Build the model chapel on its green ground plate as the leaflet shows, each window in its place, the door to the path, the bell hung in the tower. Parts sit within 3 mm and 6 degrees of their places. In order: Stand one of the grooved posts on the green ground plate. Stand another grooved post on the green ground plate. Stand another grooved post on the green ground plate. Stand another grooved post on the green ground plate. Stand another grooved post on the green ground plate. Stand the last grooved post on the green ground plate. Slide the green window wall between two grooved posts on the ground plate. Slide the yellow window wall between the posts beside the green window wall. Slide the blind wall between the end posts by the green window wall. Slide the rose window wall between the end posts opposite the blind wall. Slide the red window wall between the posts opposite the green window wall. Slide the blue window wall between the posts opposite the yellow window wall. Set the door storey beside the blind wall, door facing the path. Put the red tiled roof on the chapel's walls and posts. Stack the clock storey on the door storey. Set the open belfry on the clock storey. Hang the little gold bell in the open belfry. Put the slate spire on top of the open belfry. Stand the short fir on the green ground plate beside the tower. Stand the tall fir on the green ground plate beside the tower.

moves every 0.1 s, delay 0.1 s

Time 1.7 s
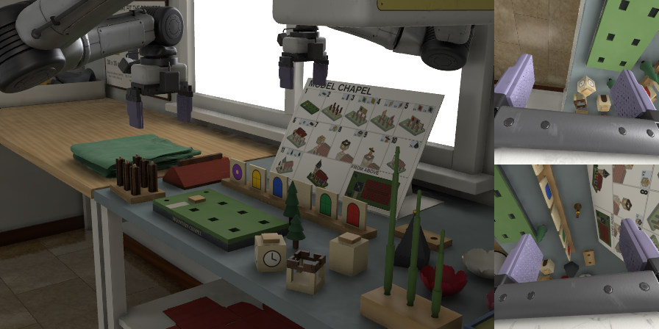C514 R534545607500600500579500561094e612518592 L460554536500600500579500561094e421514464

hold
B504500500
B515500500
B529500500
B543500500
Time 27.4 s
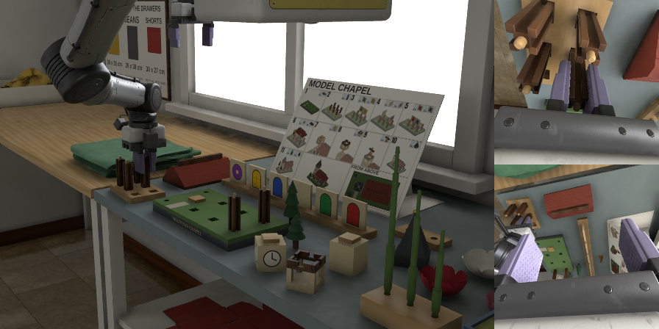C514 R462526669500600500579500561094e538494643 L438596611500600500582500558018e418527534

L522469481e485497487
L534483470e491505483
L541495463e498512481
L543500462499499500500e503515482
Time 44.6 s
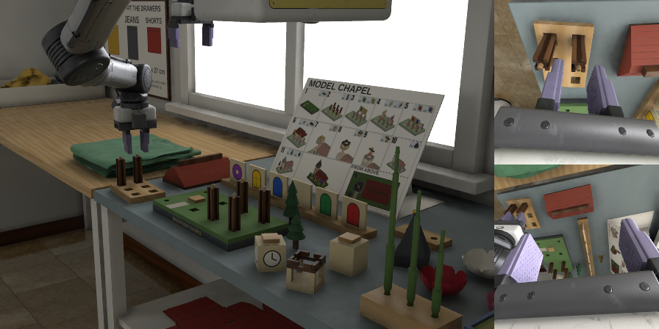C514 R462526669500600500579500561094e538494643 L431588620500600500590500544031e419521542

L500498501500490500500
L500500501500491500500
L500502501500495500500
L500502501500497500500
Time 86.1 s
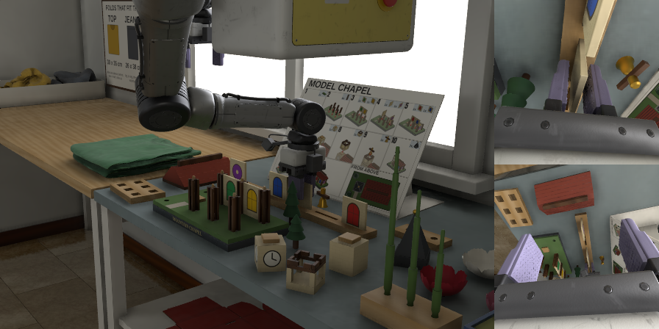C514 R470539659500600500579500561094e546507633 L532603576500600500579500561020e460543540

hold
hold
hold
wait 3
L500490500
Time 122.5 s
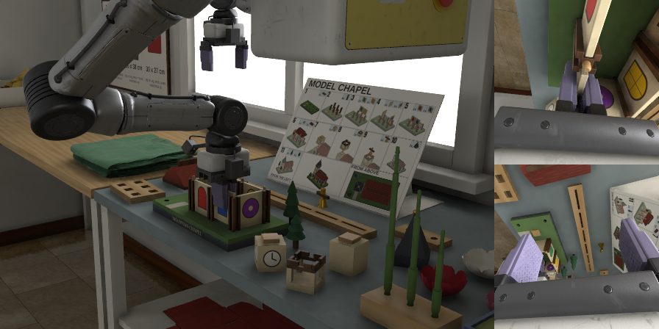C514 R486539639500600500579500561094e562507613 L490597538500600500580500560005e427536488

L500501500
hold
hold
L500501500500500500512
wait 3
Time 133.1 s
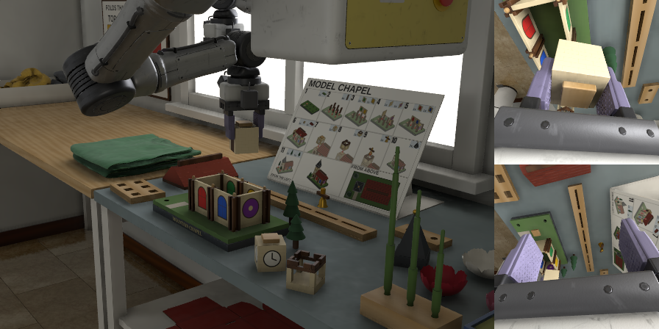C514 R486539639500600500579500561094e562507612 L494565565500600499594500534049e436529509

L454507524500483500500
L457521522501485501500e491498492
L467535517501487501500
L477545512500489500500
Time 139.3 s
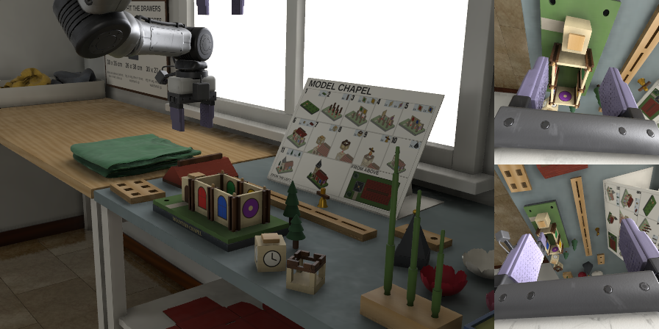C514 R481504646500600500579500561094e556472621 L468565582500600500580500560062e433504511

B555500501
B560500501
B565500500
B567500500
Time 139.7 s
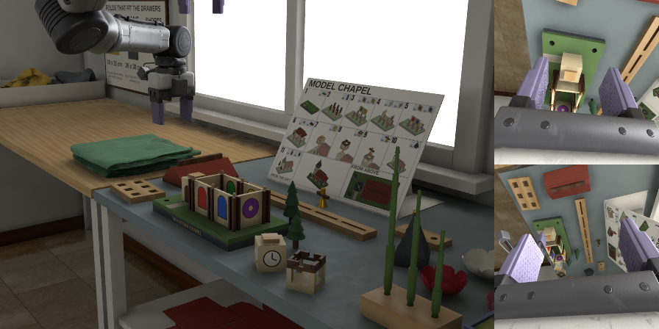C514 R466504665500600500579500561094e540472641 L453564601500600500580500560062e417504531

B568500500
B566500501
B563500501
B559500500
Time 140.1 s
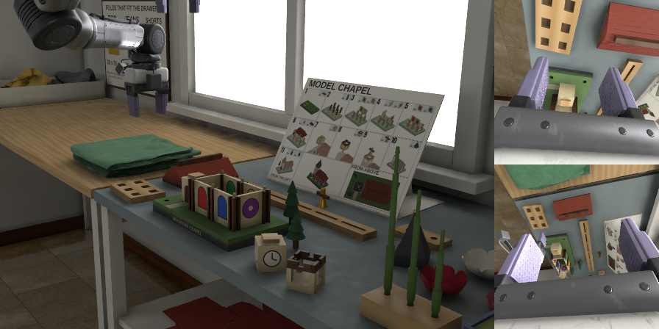C514 R450504685500600500579500561094e526472658 L438564621500600500580500560062e404504548

B552500500
B544500500
B534500500
B524500500
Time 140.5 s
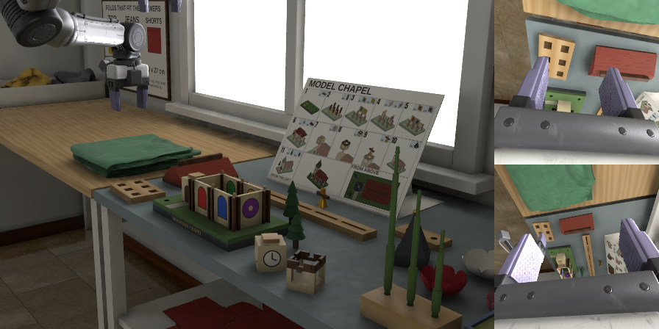C514 R435504705500600500579500561094e510472679 L422564641500600500580500560062e388504569

B514500500
hold
hold
hold
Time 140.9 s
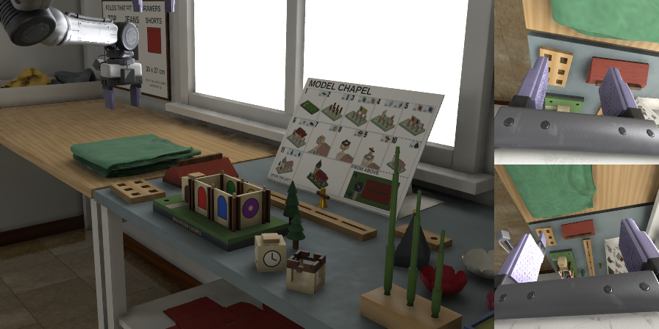C514 R432504709500600500579500561094e508472682 L419564645500600500580500560062e386504572

hold
hold
hold
hold
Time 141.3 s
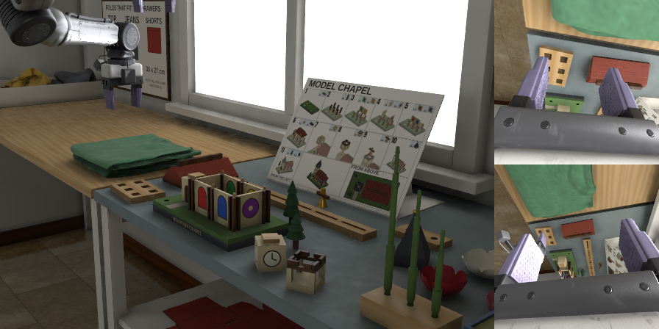C514 R432504708500600500579500561094e508472682 L419564645500600500580500560062e386504572

L510504500500505500464
L521509500500511500500
L532515499500520500500
L538518497500528500500
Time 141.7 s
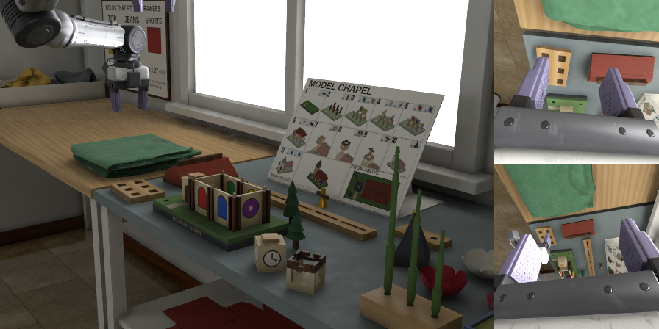C514 R432504709500600500579500561094e508472682 L427568645500600500589500546057e390505574

L540519496500533500500
L538518496500534500500
L535517496500535499500
L534517497500535499500e518499513
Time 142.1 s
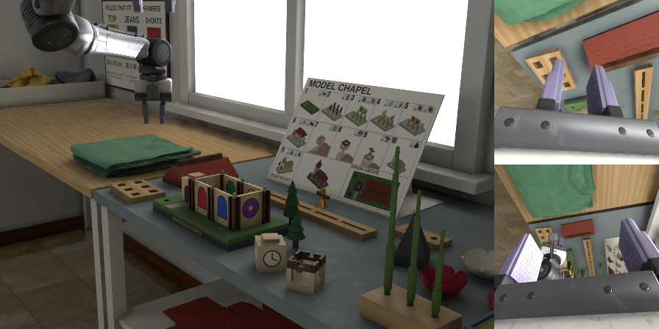C514 R432504709500600500579500561094e508472682 L442575643499600500600501504026e396507578

L535517497500535500500e521499515
L536517497500535500500e523500514
L538518496500535500500
L538519496500534500500
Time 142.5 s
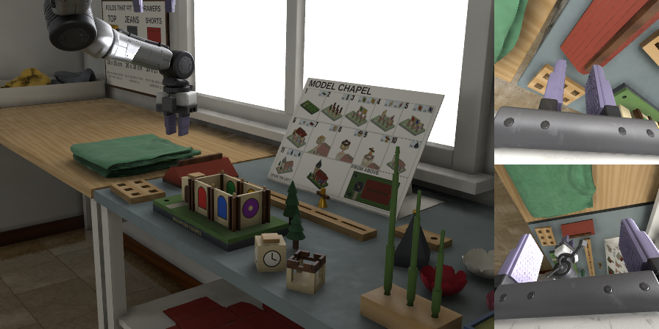C514 R432504708500600500579500561094e508472682 L459584642500600500585500448026e408507585

L534522497500528499500
L525523497500521499500
L513520498500512500500
L505515499
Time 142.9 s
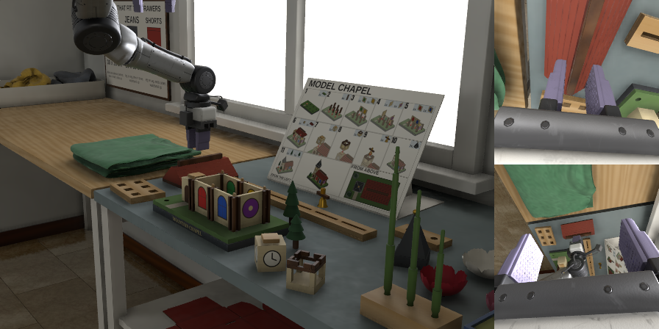C514 R432504708500600500579500561094e508472682 L470592641500600500565500424026e418509587

hold
L500502500
hold
hold
L500506500
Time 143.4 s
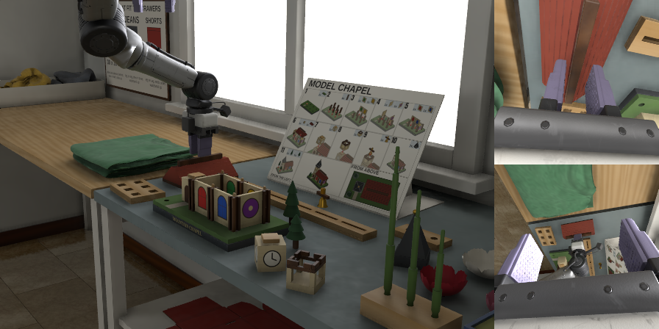C514 R432504709500600500579500561094e508472682 L470595641500600500564500423026e422511587

L499511501
L500512501
L500509500
L501505500
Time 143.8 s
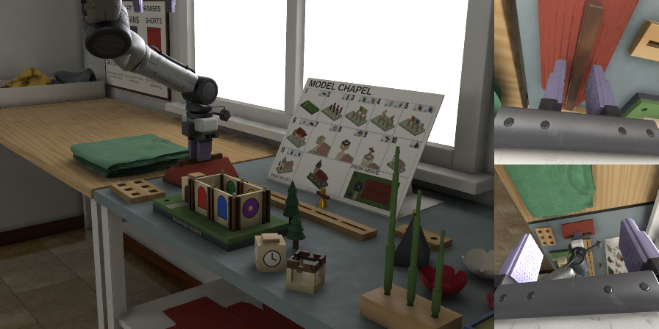C514 R432504709500600500579500561094e508472682 L470599641500600500564500423026e425512586

L500502500
hold
hold
L500500500500500500473
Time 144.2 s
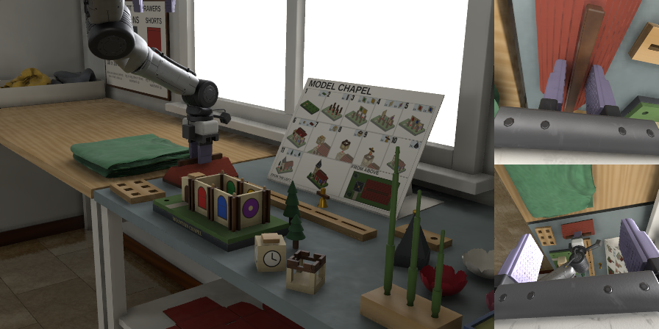C514 R432504708500600500579500561094e508472682 L470600641500600500564500423026e426512586

hold
hold
hold
hold
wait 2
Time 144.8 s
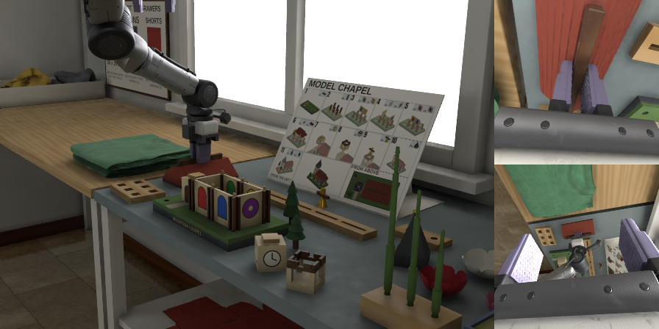C514 R432504708500600500579500561094e508472682 L470600641500600500564500423012e426512586

hold
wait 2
L500491500
L500481500
L500468498500502500500e476489505
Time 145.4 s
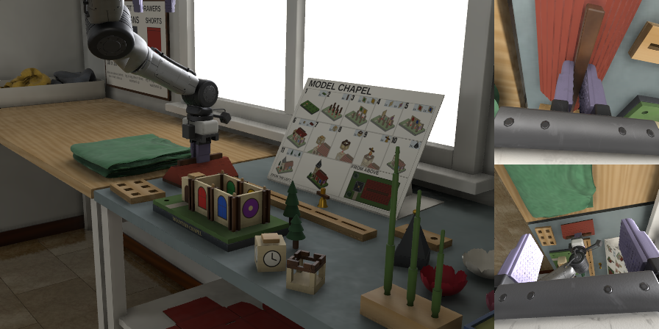C514 R432504708500600500579500561094e508472682 L470598641500600500564500423012e423511587

L502459494500504500500e471485506
L503455486500509500500e468485504
L506456477500515500500e469486502
L508464465500520500500e473488500
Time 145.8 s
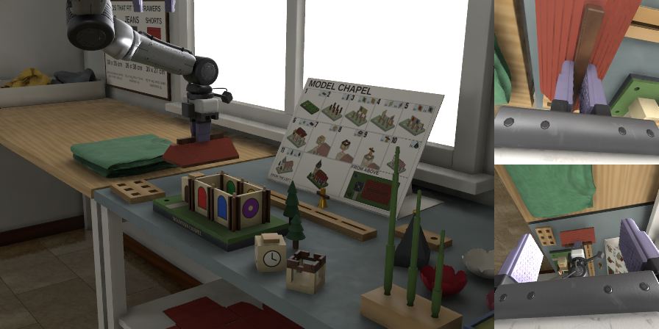C514 R432504709500600500579500561094e508472682 L471580636500600501556501417012e410505588

L510473457499523500500e479491498
L512483452499525500500e484494497
L513489449499527500500
L512493449499528500500
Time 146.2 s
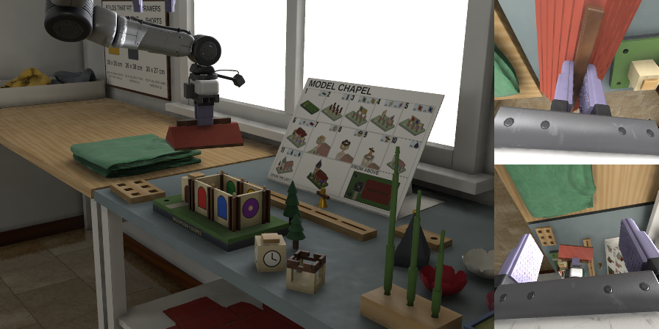C514 R432504708500600500579500561094e508472682 L475571621500600501529501404012e403502587

L512495448499529500500
L513495448499530500500
L513495448500531500500
L513495448500530500500
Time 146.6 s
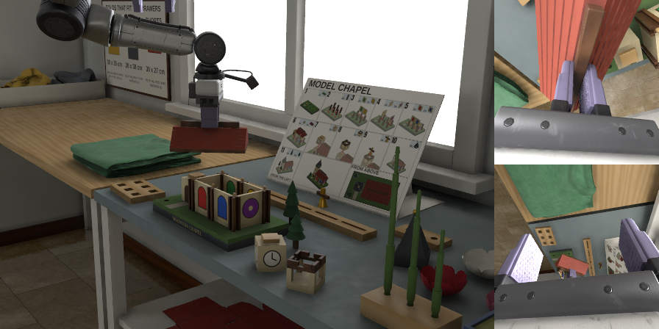C514 R432504708500600500579500561094e508472682 L480568599500600500487500401012e402502587

L512495448499529500500e512500507
L512494448499527500500e516503505
L512494449500525500500e514516491
L513494448500523500500e513529476
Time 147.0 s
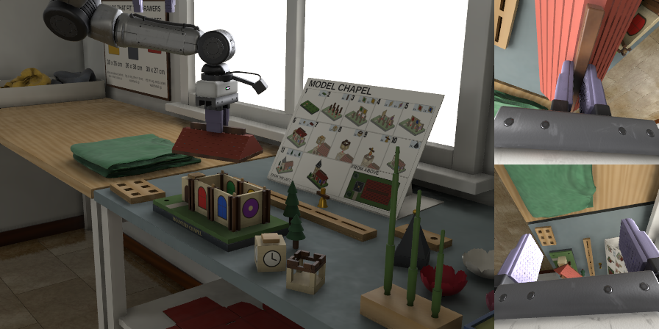C514 R432504709500600500579500561094e508472682 L486566574500600501443500418012e408505588

L512496449499521500500e515528477
L510501458499516500500e513525477
L508507469500511500500e510521479
L504511481500506500500e504514482
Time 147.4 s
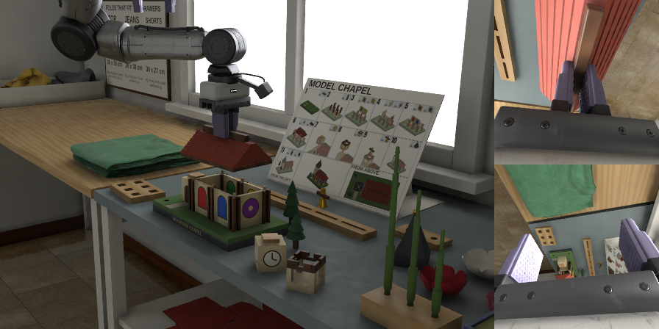C514 R432504709500600500579500561094e508472682 L491565555500600500422500437012e413516577

L501511493e499508487
L499507500e498504493
Le499502498
hold
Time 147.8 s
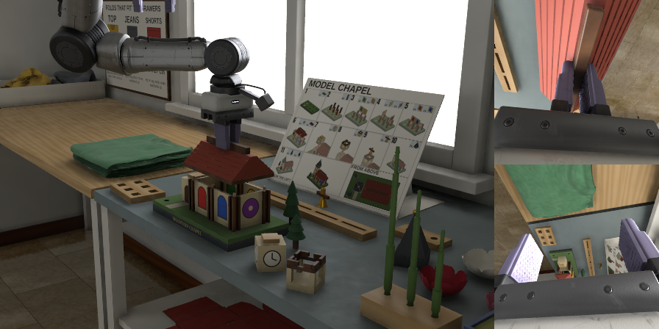C514 R432504708500600500579500561094e508472682 L491569551500600500420500440012e413518574

hold
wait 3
L501500499
hold
hold
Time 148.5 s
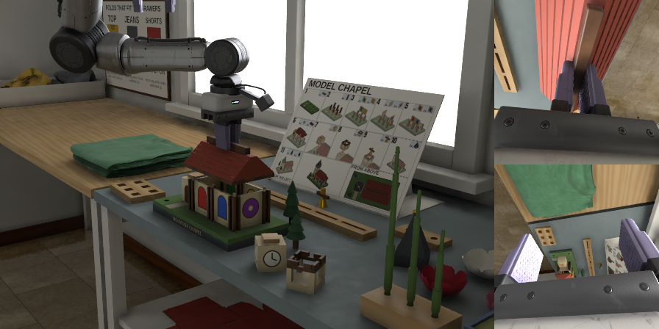C514 R432504709500600500579500561094e508472682 L492569551500600500420500439012e413518574

hold
L500506501500501500500e497505491
L500513501e495509482
L499513499500501500500e495509482
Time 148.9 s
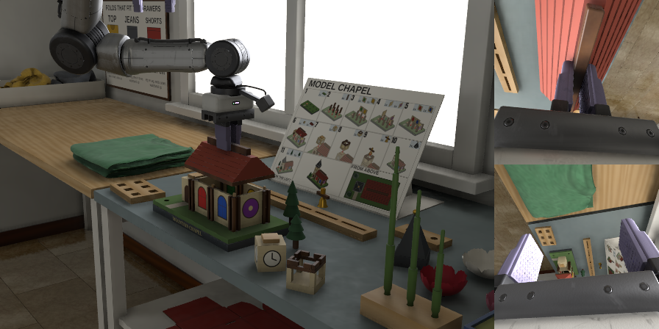C514 R432504709500600500579500561094e508472682 L492571552500600500420500440012e412520570

L499508500e496507486
L499507500e497506488
L500506500e498505489
L500503500e499503493
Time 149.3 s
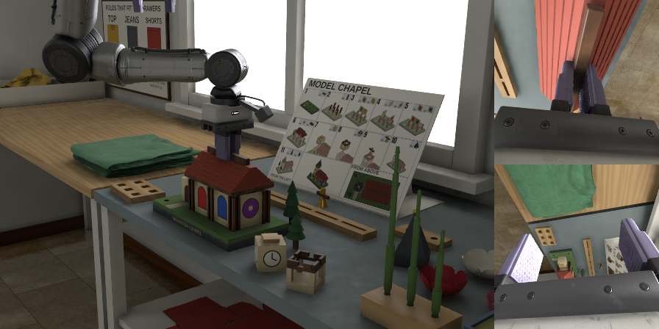C514 R432504709500600500579500561094e508472682 L491575551500600500419500441012e411523566

hold
L500500500
hold
hold
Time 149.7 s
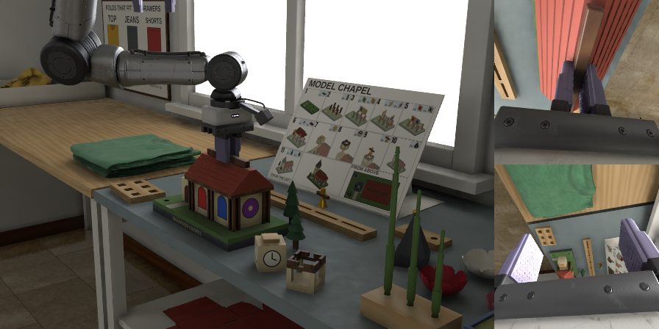C514 R432504709500600500579500561094e508472682 L491576551500600500420500441012e411523564

hold
L500500500500500500512
hold
hold
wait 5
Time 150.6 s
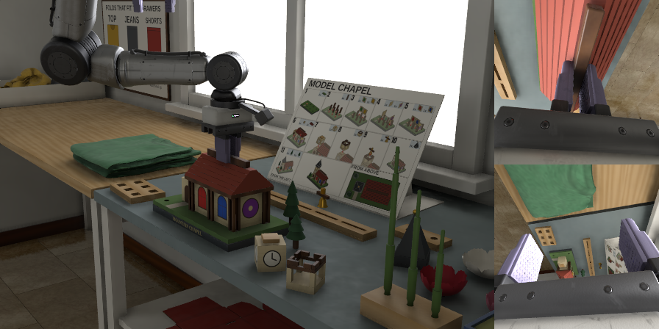C514 R432504709500600500579500561094e508472682 L491576551500600500420500441018e411523564

hold
hold
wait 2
L500489500500500500540
L502479497500501500540
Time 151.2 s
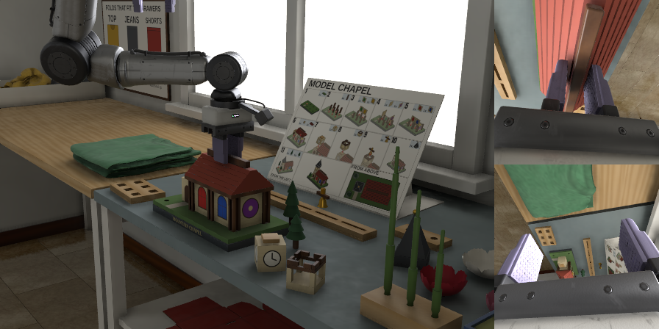C514 R432504708500600500579500561094e508472682 L491574551500600500420500441024e411523564

L508479482500504500540
L515487465500507500539
L520495453500511500500
L521502450500514500500e530517478
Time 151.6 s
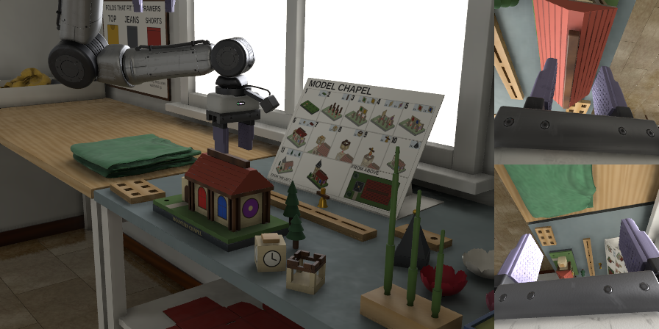C514 R432504708500600500579500561094e508472682 L497568538500600500414500449054e419527562

L521505450500516500500e526520460
L522507448499516500500e522521446
L521513448499516500500e519517442
L520520453500516500500e516512443
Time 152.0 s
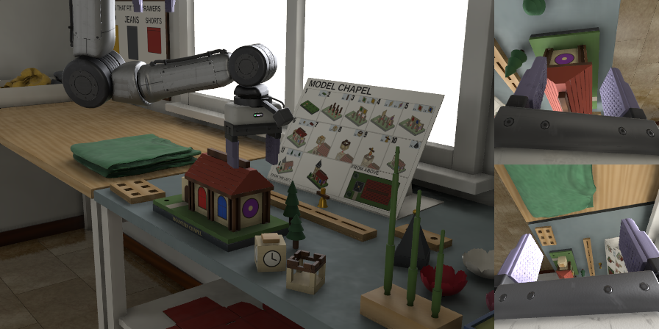C514 R432504708500600500579500561094e508472682 L506572517500600500404500471066e429535541

L516531462500514500500e511507447
L512540469500512500500e506504452
L507543481500508500500e502501460
L504539491500504499500e500499468
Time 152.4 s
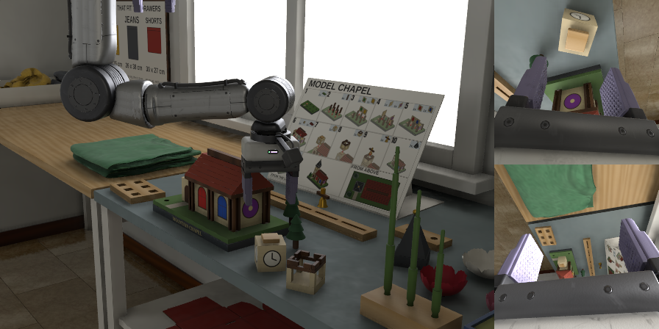C514 R432504708500600500579500561094e508472682 L512588503499600500401499488066e433537521

L501529498e499498475
L499519500e499498481
L499509500e499499490
Le500500497
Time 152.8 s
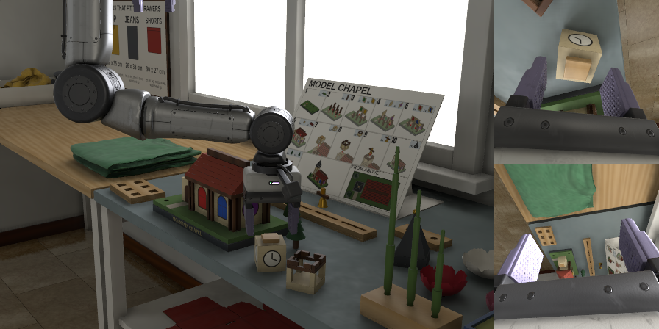C514 R432504708500600500579500561094e508472682 L512597502500600500401500489066e432536513

hold
hold
L500507501e501500493
L500514501e502499486
L500518500e503498484
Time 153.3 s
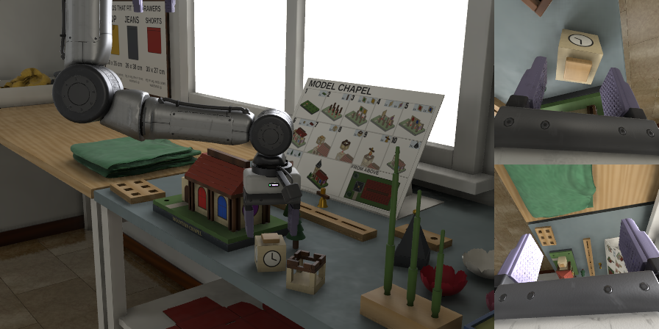C514 R432504709500600500579500561094e508472682 L512599503500600500401500489066e433536510

L500519500e504497485
L499516500e504498488
L499511500e503498491
hold
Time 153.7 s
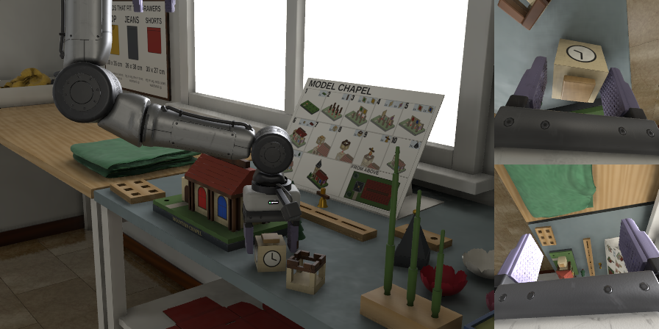C514 R432504708500600500579500561094e508472682 L512606503500600500401500489066e434535505

L501501500
hold
L500500500
L500500500500500500460
L500500500500500501460
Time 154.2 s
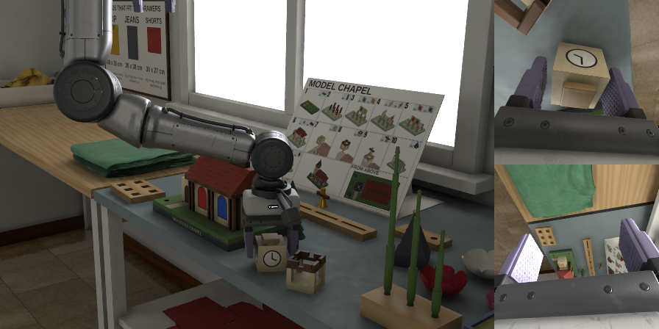C514 R432504708500600500579500561094e508472682 L512607503501600500401501489066e434535504

L500500500500500500460
hold
hold
L500500500500500500460
